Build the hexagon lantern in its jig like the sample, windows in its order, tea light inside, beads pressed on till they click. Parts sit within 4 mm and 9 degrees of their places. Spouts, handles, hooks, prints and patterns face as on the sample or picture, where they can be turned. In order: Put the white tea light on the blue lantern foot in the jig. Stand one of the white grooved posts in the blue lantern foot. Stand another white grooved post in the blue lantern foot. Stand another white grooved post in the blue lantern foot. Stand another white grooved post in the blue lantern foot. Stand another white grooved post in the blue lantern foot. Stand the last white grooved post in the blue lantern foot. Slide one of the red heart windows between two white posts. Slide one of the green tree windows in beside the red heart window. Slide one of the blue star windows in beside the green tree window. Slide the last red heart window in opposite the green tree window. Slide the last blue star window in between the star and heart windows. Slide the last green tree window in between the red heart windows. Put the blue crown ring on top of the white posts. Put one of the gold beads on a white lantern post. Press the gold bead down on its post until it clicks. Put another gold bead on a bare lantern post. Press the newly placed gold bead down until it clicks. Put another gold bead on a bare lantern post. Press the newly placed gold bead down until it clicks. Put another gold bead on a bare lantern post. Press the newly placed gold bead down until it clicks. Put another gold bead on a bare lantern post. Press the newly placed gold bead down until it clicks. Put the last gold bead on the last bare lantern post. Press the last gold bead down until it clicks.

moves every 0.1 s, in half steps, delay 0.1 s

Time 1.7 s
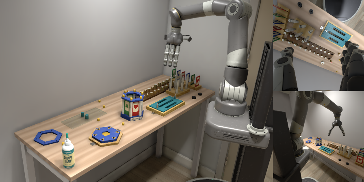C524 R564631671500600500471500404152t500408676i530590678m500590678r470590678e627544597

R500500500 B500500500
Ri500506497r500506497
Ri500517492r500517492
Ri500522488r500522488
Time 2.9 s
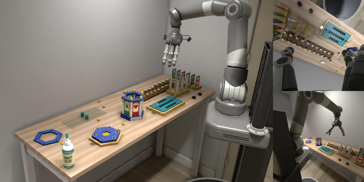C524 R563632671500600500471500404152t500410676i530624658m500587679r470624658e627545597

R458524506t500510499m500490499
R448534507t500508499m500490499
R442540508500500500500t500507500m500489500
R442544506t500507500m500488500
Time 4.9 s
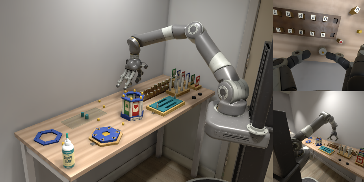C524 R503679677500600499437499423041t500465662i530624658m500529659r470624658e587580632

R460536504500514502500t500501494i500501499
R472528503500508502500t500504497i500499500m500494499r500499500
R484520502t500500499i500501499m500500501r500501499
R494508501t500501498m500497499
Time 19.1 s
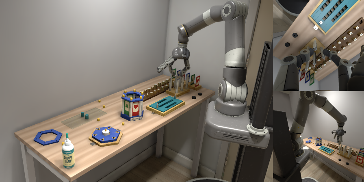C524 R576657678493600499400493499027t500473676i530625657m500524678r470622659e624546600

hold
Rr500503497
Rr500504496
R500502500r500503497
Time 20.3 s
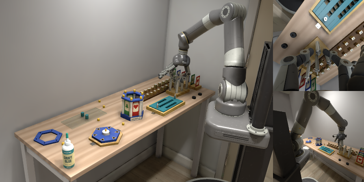C524 R578669680494600500400494499027t500473676i530625657m500524678r470620661e624549606

R500512500r500503497
Rr500503497
Rr500506494
Rt500504500m500495500
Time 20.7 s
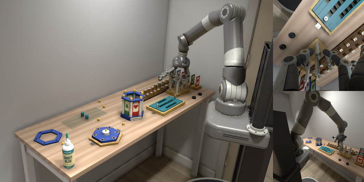C524 R578671680494600500400494499027t500473676i530625657m500524678r470618663e624550608

Rt500510500
Rt500510500m500495500
Rt500505500m500494500
Rt500504500m500495500
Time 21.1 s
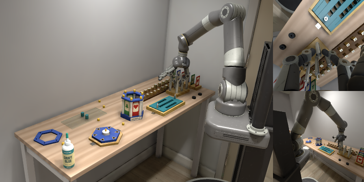C524 R578671680494600500400494499016t500480676i530625657m500520678r470619662e624550608

Rt500504498i500499501m500492497r500505495
Rt500513495i500494505m500481491r500502498
Rt500519491i500493506m500472485r500498502
Rt500517492i500492506m500476488r500495504
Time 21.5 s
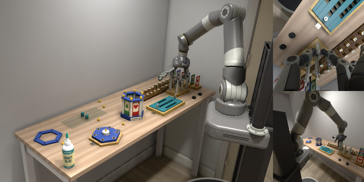C524 R578671680494600500400494499011t500482676i530623658m500517678r470618663e624550608

Rt500517493i500492506m500476489r500494504
Rt500517493i500492506m500475489r500494504
Rt500518493i500492505m500474488r500494504
Ri500492505r500493505
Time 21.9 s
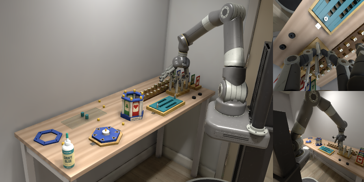C524 R578671680494600500400494499010t500483675i530613666m500516677r470611668e624550608

R500494500i500492505r500493504
R500468500t500517493i500492505r500497502
R498440498t500516493i500492504m500475489
R491422489500496498500i500492504m500476489r500499500
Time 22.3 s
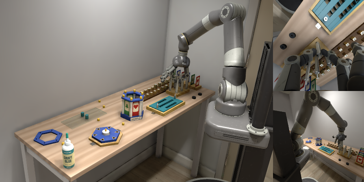C524 R578668680494600500400494499010t500483675i530603672m500517678r470604673e624549606

R481418474500494498500t500515494i500494503m500477490r500499500
R467428451500492500500i500496502r500499500
R455444430498490500500r500497502
R449460417498490498500m500478490r500495502
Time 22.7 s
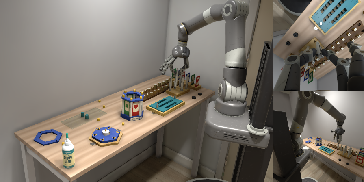C524 R573652674494600500400494495010t500483675i530596676m500517678r470603673e623544595

R449472413498492500500t500514494r500496502
R449480409498492500500
R448484407498492500500r500497501
R446490407498492500500
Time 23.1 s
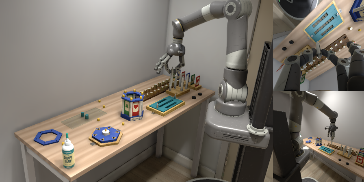C524 R562644655494600499401494488010t500483675i530595676m500517678r470599675e620540580

R446492407498492500500
R449494409498492500500r500498501
R447496409498492500500
R447496409498494500500
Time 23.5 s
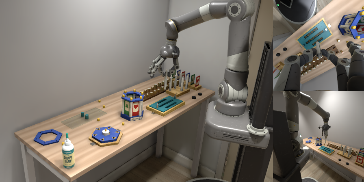C524 R551643634494600498402494482010t500483675i530595676m500517678r470595676e619539569

R446498407498494500500
R444500407498492500500
R445500409500492500500
R443500411500492502500
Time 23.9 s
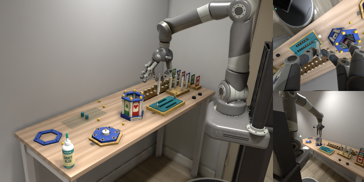C524 R539642614495600498403495477010t500483675i530595676m500517678r470594677e619539563

R443502411498494502500
R441504411498494500500
R439504414498492500500
R437504414498492502500e473506551
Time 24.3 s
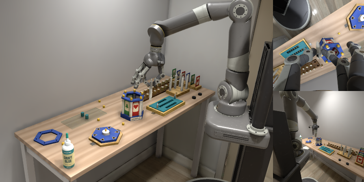C524 R526643594495600498404495472010t500483675i530595676m500517678r470594677e617539565

R435506414500492502500
R433508418500492502500
R431510416498492502500
R430514419498492502500
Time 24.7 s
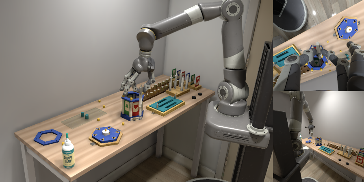C524 R512644575495600498406495466010t500483675i530595676m500517678r470594677e608541578

R428518423500492502500
R425528431500492502500
R426538439500492502500
R437554454500492502500
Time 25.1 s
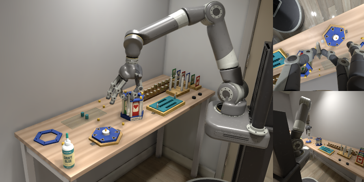C524 R496648558495600498408495461010t500483675i530595676m500517678r470594677e589549587

R453566469500492502500
R473560487500494502500
R488544497e477520512
R498522502
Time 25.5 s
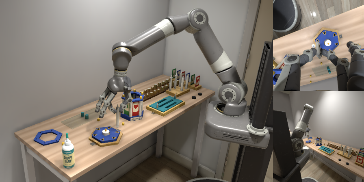C524 R485661550496600498410495456010t500483675i530595676m500517678r470594677e573558588

R500508504
hold
hold
hold
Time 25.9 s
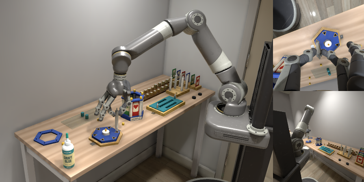C524 R485664550495600498410494456010t500483675i530595676m500517678r470594677e572559589

hold
R502500500500502500500
R504502500500508500500
R504506502498510502500
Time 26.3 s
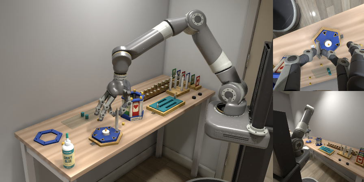C524 R485664550495600498410494457010t500483675i530595676m500517678r470594677e572559589

R502510502498508502500
R502510502500506500500
R500510500500504500500
R500510500500502500500
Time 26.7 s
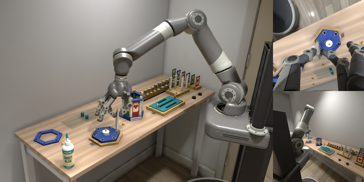C524 R485667550494600497407493463010t500483675i530595676m500517678r470594677e573559589

R502512500
R500512498
R500512500
R500512500
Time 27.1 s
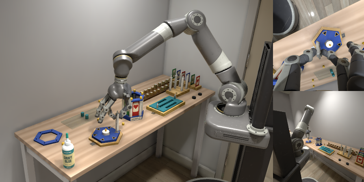C524 R485669550494600497407493463010t500483675i530595676m500517678r470594677e572559589

R500514500
R500514500
R502514500
R502514500
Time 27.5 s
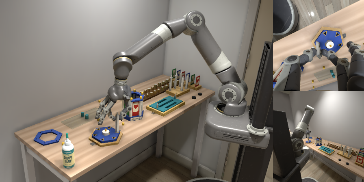C524 R485671550494600497407493463010t500483675i530595676m500517678r470594677e571560589

R500510500
hold
Rt500516493m500476490
hold
Rm500475489
R500504500
R500500500t500512495m500481493
Rt500504499m500493498
Rt500499500m500501500
Rt500498500m500502500
Rt500497500m500503500
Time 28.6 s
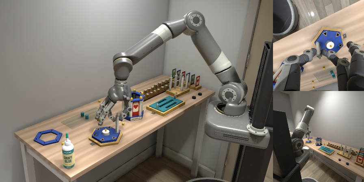C524 R485671550494600497407493463012t500483676i530595676m500518678r470594677e571560589

R500500500t500496500m500503500
Rt500492500i500514492m500505500r500515492
Ri500517491r500517491
Ri500517490m500502500r500517490
